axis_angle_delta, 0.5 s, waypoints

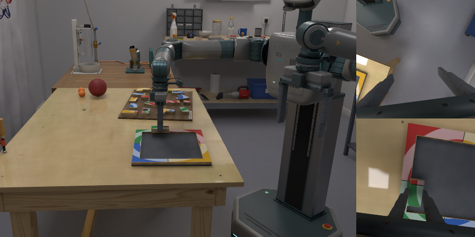R 652 -243 54, 0 0 -100, 53 85 0, 38. L 603 427 258, 0 0 -100, 0 100 0, 128. Base. Camera 1484 1032 620, -56 -76 -33, -81 58 2

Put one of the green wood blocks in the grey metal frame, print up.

right position: -0.1 0.0 -1.4; gripper: 2.6
left position: 0.0 0.0 0.0; rotation: -0.05 -0.88 -0.48 0.1
base: 0.0 0.0 0.0
